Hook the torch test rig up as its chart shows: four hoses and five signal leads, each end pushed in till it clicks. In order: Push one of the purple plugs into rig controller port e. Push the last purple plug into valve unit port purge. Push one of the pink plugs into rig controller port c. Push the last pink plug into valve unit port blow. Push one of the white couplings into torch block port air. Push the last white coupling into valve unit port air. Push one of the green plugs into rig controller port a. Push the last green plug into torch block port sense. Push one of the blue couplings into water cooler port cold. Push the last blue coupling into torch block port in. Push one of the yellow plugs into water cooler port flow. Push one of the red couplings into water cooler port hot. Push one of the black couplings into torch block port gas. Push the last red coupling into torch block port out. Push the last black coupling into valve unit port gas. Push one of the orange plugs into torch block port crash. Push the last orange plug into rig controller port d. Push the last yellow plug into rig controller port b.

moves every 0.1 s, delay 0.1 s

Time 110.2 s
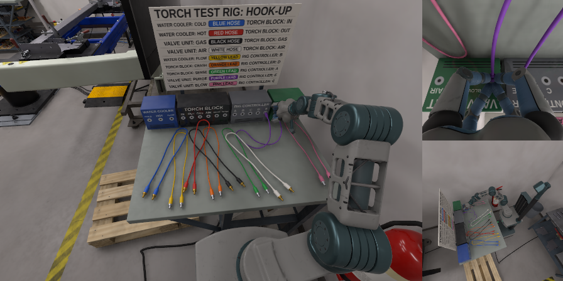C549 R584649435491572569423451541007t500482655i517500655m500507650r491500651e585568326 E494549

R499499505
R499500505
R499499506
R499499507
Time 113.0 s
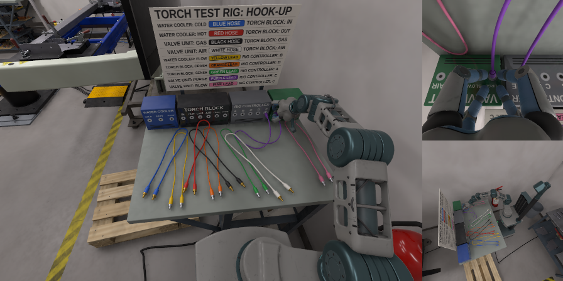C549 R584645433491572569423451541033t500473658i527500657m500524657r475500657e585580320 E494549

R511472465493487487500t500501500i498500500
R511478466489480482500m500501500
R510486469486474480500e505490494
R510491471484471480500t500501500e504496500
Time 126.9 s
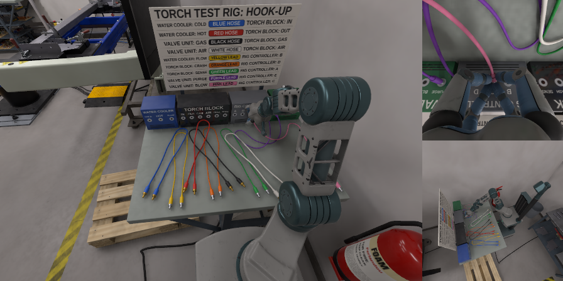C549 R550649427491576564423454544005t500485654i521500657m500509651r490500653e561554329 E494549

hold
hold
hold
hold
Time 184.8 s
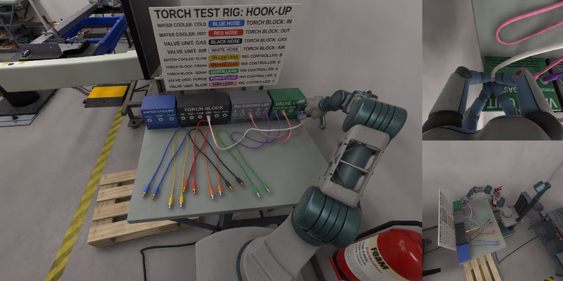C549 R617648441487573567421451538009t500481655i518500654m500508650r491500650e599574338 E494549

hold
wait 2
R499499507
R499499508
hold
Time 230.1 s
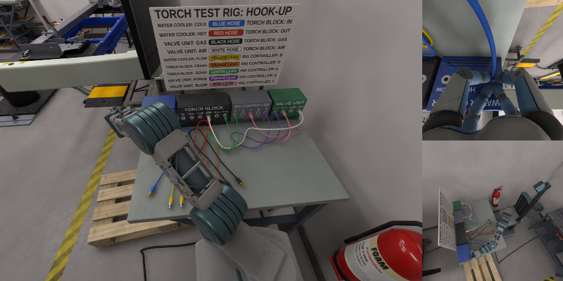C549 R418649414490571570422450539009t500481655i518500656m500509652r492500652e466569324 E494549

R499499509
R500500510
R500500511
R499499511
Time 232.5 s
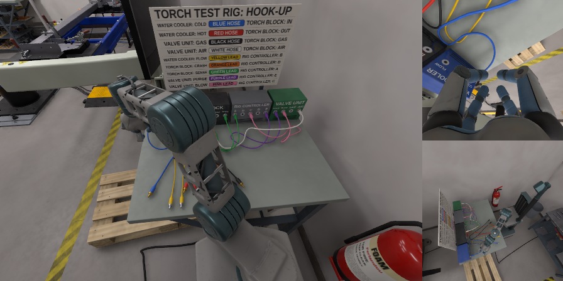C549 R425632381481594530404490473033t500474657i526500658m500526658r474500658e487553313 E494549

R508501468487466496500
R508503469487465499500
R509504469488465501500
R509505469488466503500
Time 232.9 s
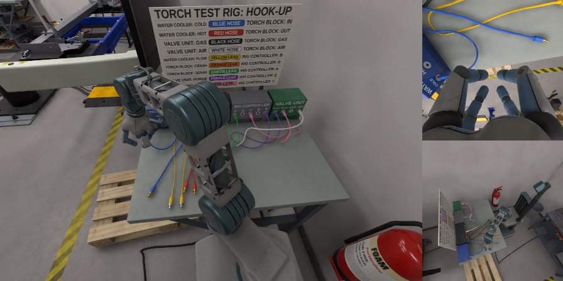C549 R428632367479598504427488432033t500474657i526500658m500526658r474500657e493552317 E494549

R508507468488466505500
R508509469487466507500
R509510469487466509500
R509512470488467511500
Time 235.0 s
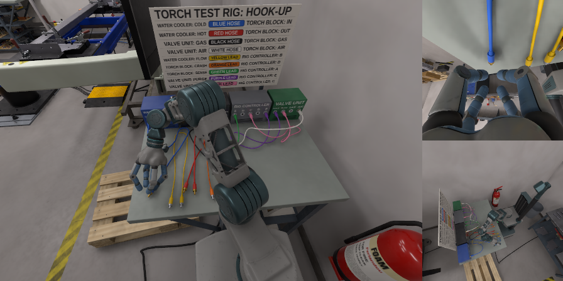C549 R439654330481573435552452430033t500474657i526500658m500526658r474500657e493566342 E494549

R502518509495500502500
R501517507
R500515504
R500510502500500500500
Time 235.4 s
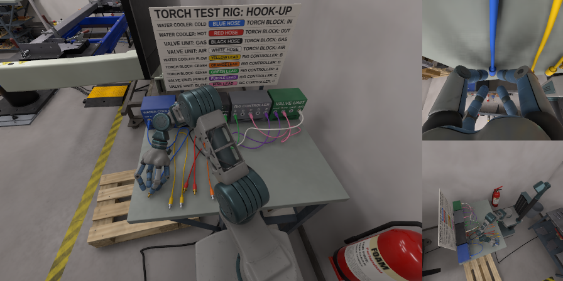C549 R439661333479569431553449433033t500474657i526500658m500526658r474500657e491573349 E494549

R501507501
Ri501500500
hold
Rt500497501
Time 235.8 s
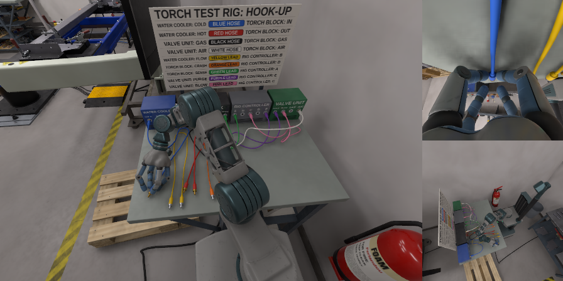C549 R439664333479569431554449433032t500476657i524500657m500526658r474500657e490575351 E494549

Ri504500501
Rt500496501
Ri505500501
Rt500495502
R500502500t500509501i491500501m500488500r512500500
R500503500
R500503499t500507501i493500501m500492500r508500500
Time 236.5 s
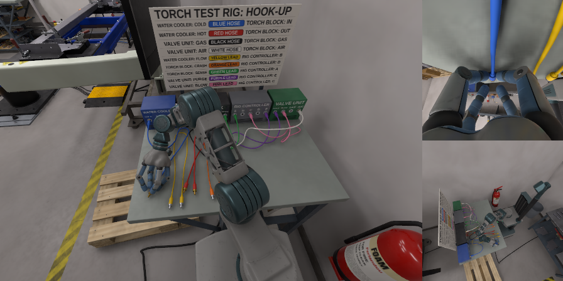C549 R439664334479569431553449433024t500479658i522500657m500521658r479500658e490575350 E494549

Rt500509493i486500491m500487491r513500491
Rt500520485i470500478m500473479r526500479
Rt500526481i461500469m500467472r533500472
Rt500526482i461500469
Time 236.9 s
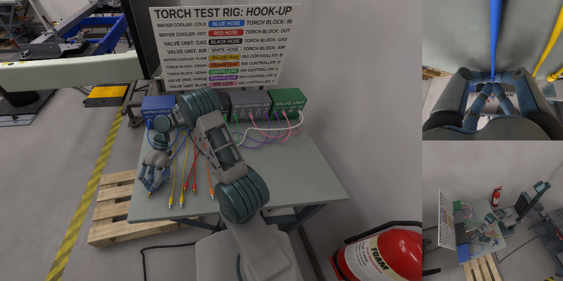C549 R439664333479569431553449433009t500481656i519500656m500509652r491500652e491575351 E494549

Rt500521488i467500477m500478483r522500484
Rt500515492i474500484m500485490r514500490
R501495500t500510496i482500490m500493496r507500496
R501486502501501499500
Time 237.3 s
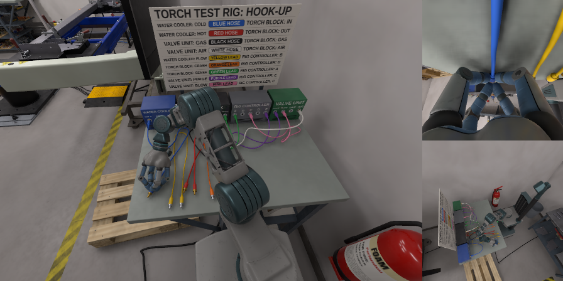C549 R439664333479570431553449433009t500481655i519500656m500509652r491500651e490575350 E494549

R503477506503506495500m500492495
R506470511505514489500r508500495
R509470517508521484500t500514492i477500486m500487491r513500491e514467472
R510473520510525482500t500517490i473500483m500483488r517500488
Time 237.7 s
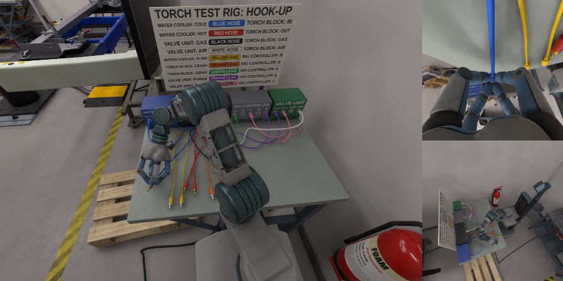C549 R441654337478576438537448423011t500481656i520500656m500510652r490500652e494568346 E494549

R509477521510528482500t500520488i469500479m500479485r520500485
R511480524510530483500t500522487i465500475m500476482r523500482
R512483526511531485500t500524485i462500471m500473478r527500479
R511485526511531487500t500525484i460500469m500472476r528500477
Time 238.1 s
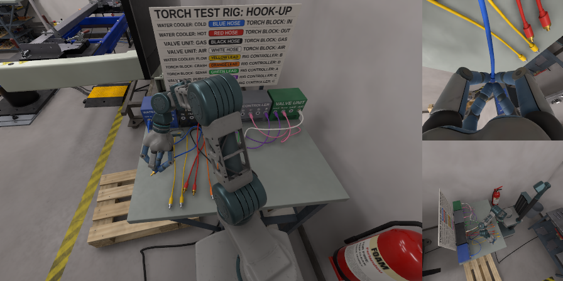C549 R445645347477589461489458410008t500482655i519500656m500509651r491500651e501556332 E494549

R511486526511532489500i461500469
R512488528511533491500m500472477
R512490528512533493500
R511492528512533495500
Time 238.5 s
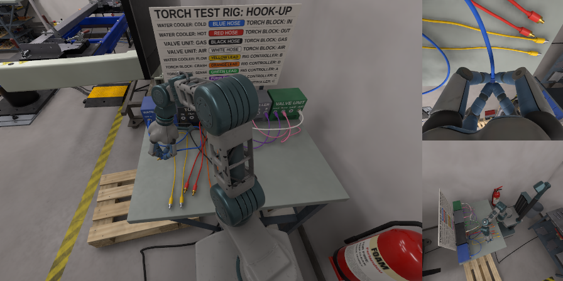C549 R450640360478597486443476422008t500482655i519500656m500509651r492500651e506550320 E494549

R511493529512533497500
R510495530513534499500
R510497531513534501500e495498481
R510498530513533503500
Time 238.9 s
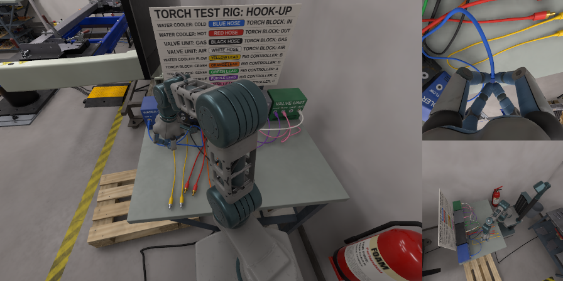C549 R454637373480597514411488456008t500482655i519500656m500509651r492500651e508548312 E494549

R510499530513533505500
R510501531514533507500
R509504531514532509500
R507505531515531511500
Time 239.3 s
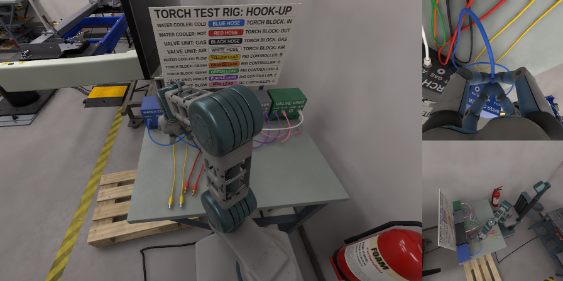C549 R458637387484590540401483500008t500482655i519500656m500509651r492500651e505548307 E494549

R507507531515530513500
R506510532515529515500
R505514535514524514500
R504519539511516510500
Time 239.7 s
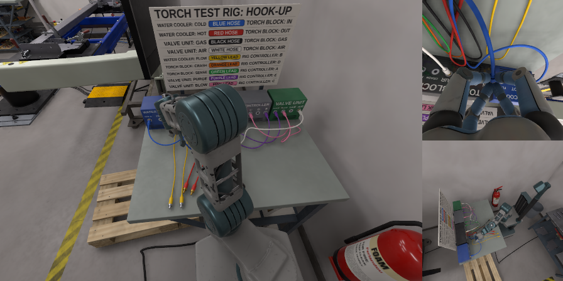C549 R461640401489577562415460535008t500482655i519500656m500509651r492500651e499549309 E494549

R503521536507509506500
R501519528503504503500
R499512516
R499506506
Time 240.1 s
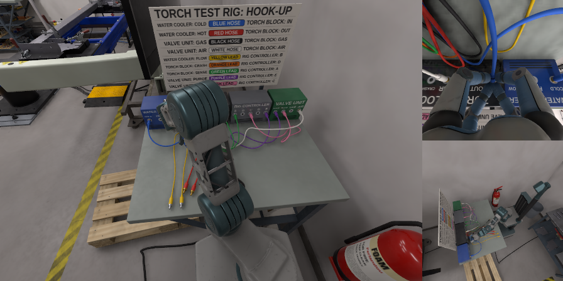C549 R462648415492572569424451542008t500482655i519500656m500509651r492500651e493553321 E494549

R499502501t500522487i463500471m500475480r525500480
Rt500517491i469500479m500481487r519500487
Rt500512495i476500486m500488493r511500493
Rt500509497i481501489m500493496r507500496
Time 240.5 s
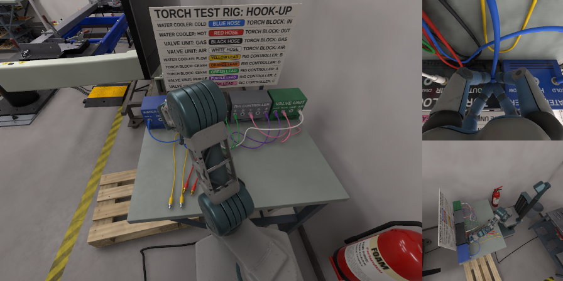C549 R461648415492571570424451541009t500481655i519500656m500509651r491500651e492554323 E494549

Rt500509496
Rt500511495m500492495
hold
hold
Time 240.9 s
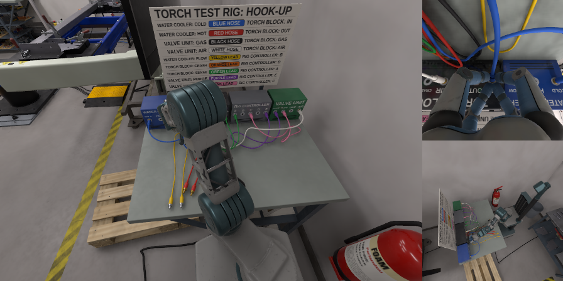C549 R461648415491571570424451541011t500480657i519500656m500510652r490500652e492554323 E494549

hold
R500500502
R500500504
R500500505
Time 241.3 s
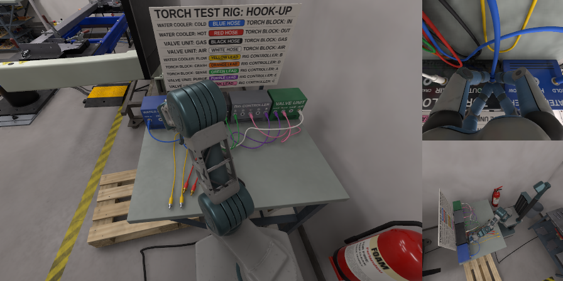C549 R461648416492571570424451541011t500480657i519500656m500510652r490500652e492555323 E494549

R500500505
R500500504
R500500504
R500499503
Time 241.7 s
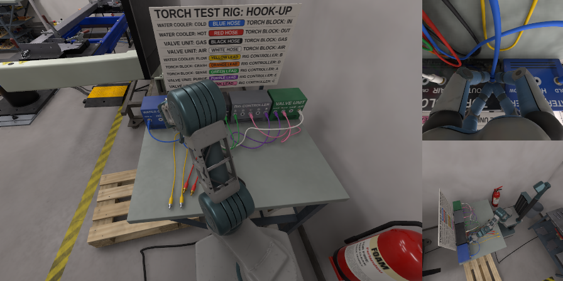C549 R461649418492571569423451541011t500480657i519500656m500510652r490500652e492555324 E494549

R500499503
hold
Rt500515492i478500486m500487491r512500492
Rt500518490i473500483m500483488r517500489
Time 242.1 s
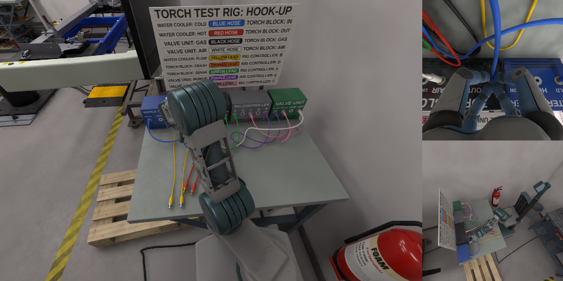C549 R461649418492572569423451541011t500480657i519500656m500510652r491500652e492555325 E494549

Rt500520488i470500479m500479485r520500485
Rt500523486i466499476m500476482r524500482
Rt500526483i461499469m500471476r528500476
R500500503i462499470r528500477
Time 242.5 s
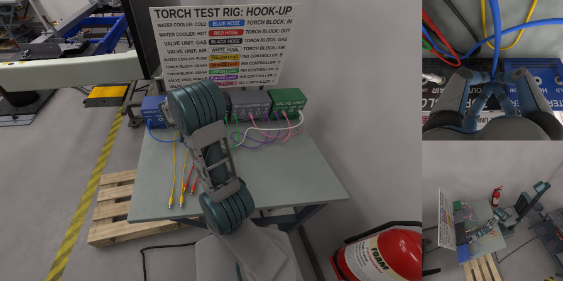C549 R461649419492572569423451541009t500481656i518500655m500509651r492500651e492555325 E494549

R500500504i462499470
R500499505t500525484i462499470
R500500505
R500500505
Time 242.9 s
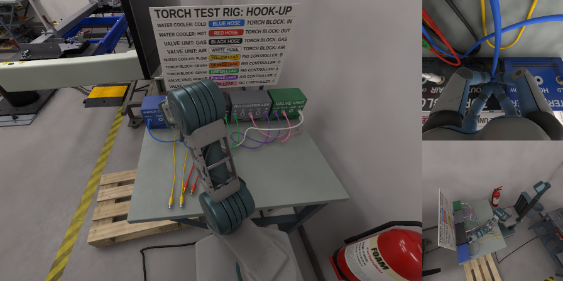C549 R461648420492572569423451542009t500481655i518500655m500509651r492500651e492556326 E494549

R500500506
R500499506
R499499507
R499499508
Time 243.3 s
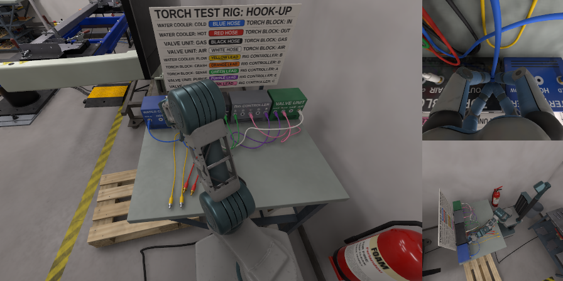C549 R461649420492572569423451542009t500481655i518500655m500509651r492500651e491556327 E494549

R500499509
R500499510
R499500509
hold
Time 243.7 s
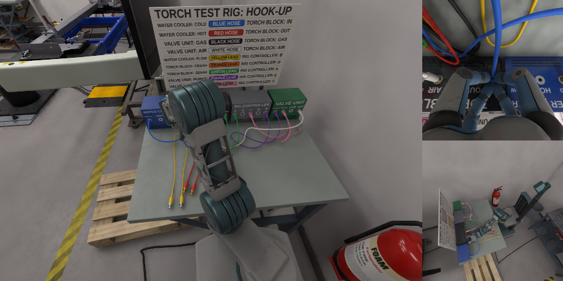C549 R461649422492572569423451542009t500481655i518500655m500509651r492500651e491557327 E494549

hold
hold
Ri462499470
Ri462499470
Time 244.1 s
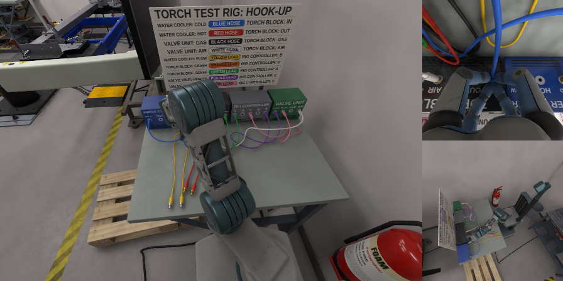C549 R461649422492572569423451542009t500481655i518500655m500509651r492500651e491557328 E494549

Ri462499470
Ri462499471
Ri462499471
Ri462498470
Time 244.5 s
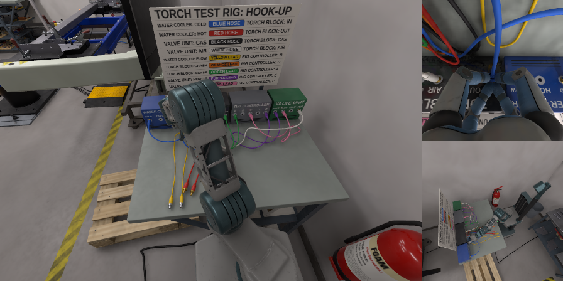C549 R461649422492572569423451542009t500481655i518500655m500509651r492500651e491557328 E494549

Ri462498470
Ri462498471
Ri462498471
Ri462498471
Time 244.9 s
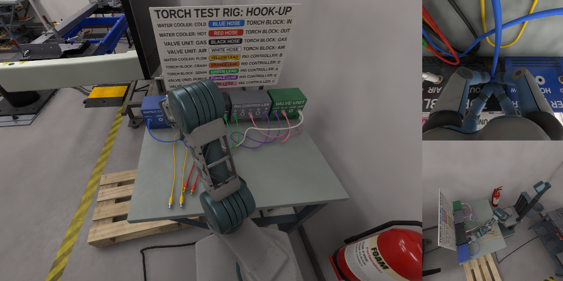C549 R461649422492572569423451542009t500481655i518500655m500509651r492500651e491557328 E494549

Ri462498470
Ri462498471
Ri462498471
Ri462498471
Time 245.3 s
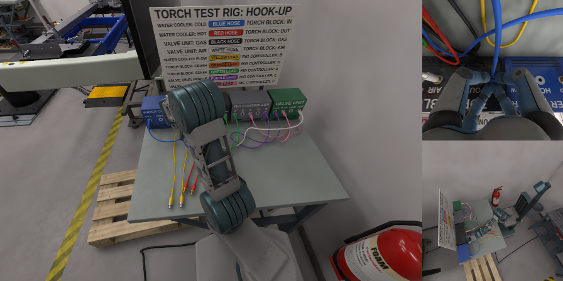C549 R461649422492572569423451542009t500481655i518500655m500509651r492500651e491557328 E494549

Ri462498471
Ri462498471
Ri462498471
Ri462498471
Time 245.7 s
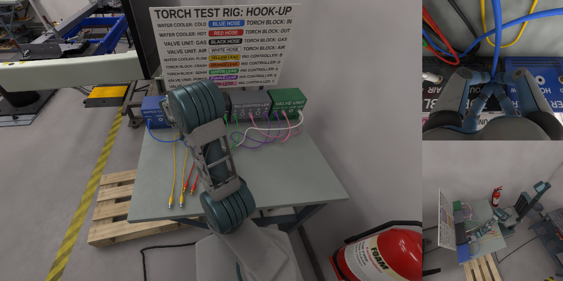C549 R461649422492572569423451542009t500481655i518500655m500509651r492500651e491557328 E494549

Ri462498471
Ri462498471
Rt499526484i462498471
Rt499526484i462498471
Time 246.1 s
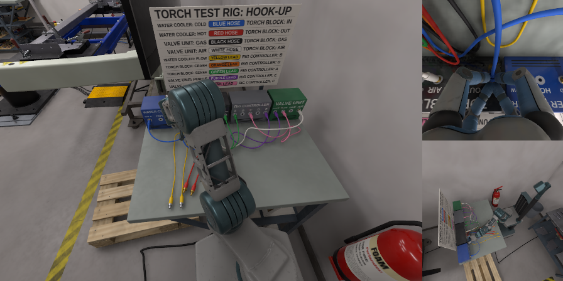C549 R461649422492572569423451542009t500481655i518500655m500509651r492500651e491557328 E494549

Rt499526484i462498471
Rt499526484i462497471
Rt499526484i462497471
Rt499526484i462497471
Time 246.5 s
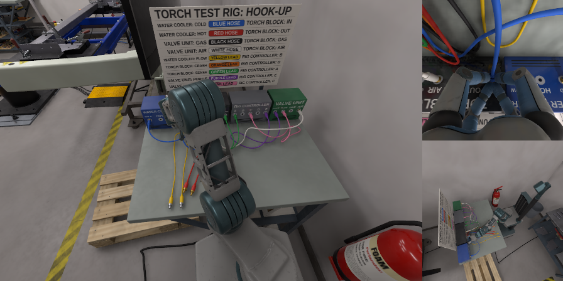C549 R461649422492572569423451542009t500481655i518500655m500509651r492500651e491557328 E494549

Rt499526484i462497471
Rt499526484i462497471
Rt499526484i462497471
Rt499526484i462497471
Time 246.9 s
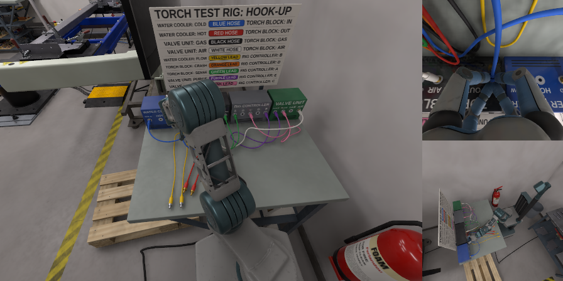C549 R461649422492572569423451542009t500481655i518500655m500509651r492500651e491557328 E494549

Rt499526484i462497471
Rt499526484i462497471
Rt499526484i462497471
Rt499526484i462497471
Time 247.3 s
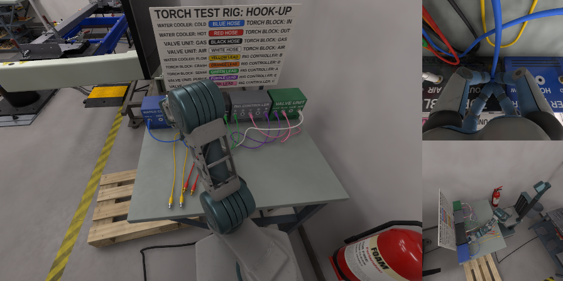C549 R461649422492572569423451542009t500481655i518500655m500509651r492500651e491557328 E494549

Rt499526484i462497471
R500499506t499517490i473498483m500481486r519500486
R500499503t500504498i493499497m500495497r505500497
R500499499t500499500i501500500m500501500r499500500
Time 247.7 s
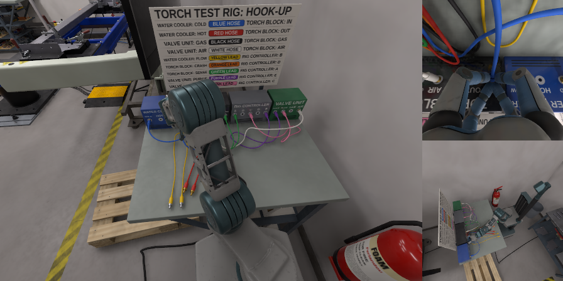C549 R461649421492572569423451542010t500480655i518500655m500509651r492500651e491557328 E494549

R501499497t500497500i503500500m500503500r497500500
R501496495
R501489490
R501480484499498499500
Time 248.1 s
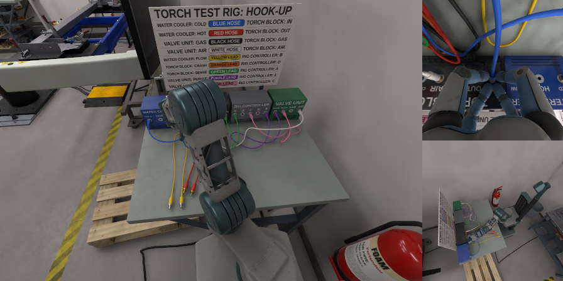C549 R461647420491571570424451541017t500477656i522500655m500513652r488500652e492556326 E494549

R500473472497494495500t500500501i501500501m500506503r494500503
R500472463493489489500t500498501i503500501m500510504r490500504
R499477461489481484500t500498501i504500501m500511504r489500504
R499485464486475481500t500498501i503500501m500508503r491500503
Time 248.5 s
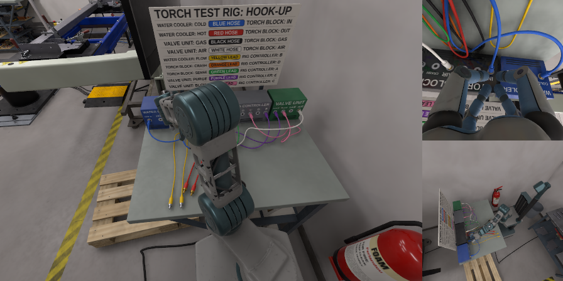C549 R461637407491576564414462534024t500476656i523500656m500519655r482500654e497550315 E494549

R500489467486472480500t500498501i502500501m500505502
R499491466485470481500r497500502
R498493466485469483500i501500501m500502501r498500501
R499495467484468485500
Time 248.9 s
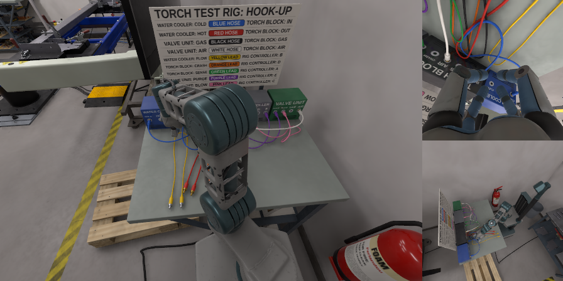C549 R461632392492589544400492500032t500474657i526500657m500525657r475500657e503548308 E494549

R499497466484467488500
R499498465484467490500e503499500
R499499465485466491500e502500502
R498500465485466493500e503500506
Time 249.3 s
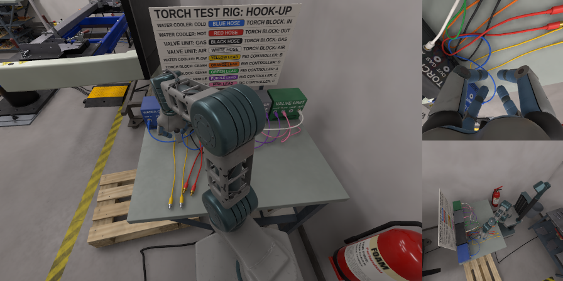C549 R461631377493598521411504454033t500474657i526500658m500526658r474500657e506548307 E494549

R498501466484466496500e504501509
R499502466484465498500
R499504466484465500500
R499505466483465502500
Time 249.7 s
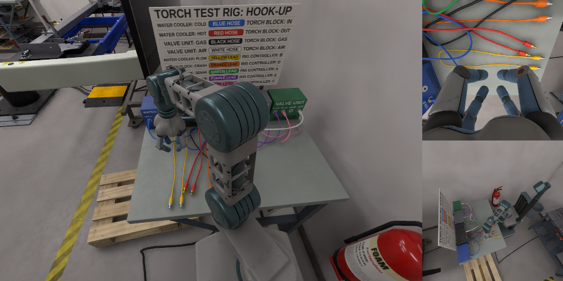C549 R461632362495600497445495417033t500474657i526500658m500526658r474500657e508548309 E494549

R499506466483465504500
R499507466483466506500
R499508466483467508500
R499510467483467510500
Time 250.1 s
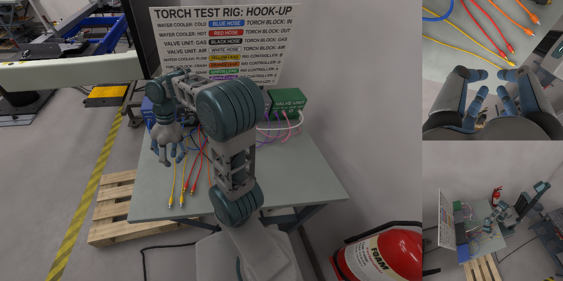C549 R461634346498596472491472404033t500474657i526500658m500526658r474500657e507549316 E494549

R499511467483468512500
R499513467482469514500
R500515468482470516500
R499518468483472517500
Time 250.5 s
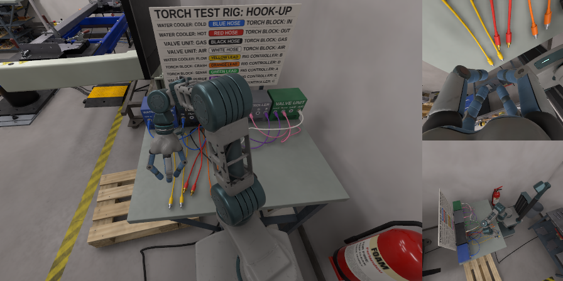C549 R460639332500586450539454421033t500474657i526500658m500526658r474500657e504552325 E494549

R499524468485476517500
R499527471488481514500
R500526481493490508500
R500521490497497503500
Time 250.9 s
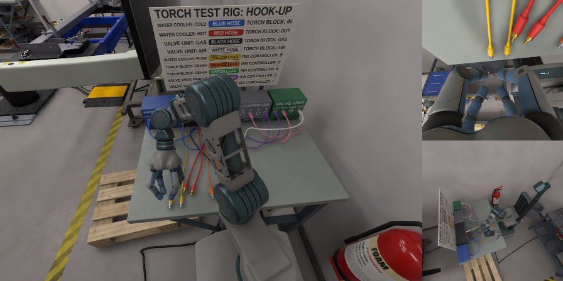C549 R460648319502575434571452448033t500474657i526500658m500526658r474500657e500557333 E494549

R501511496
hold
hold
hold
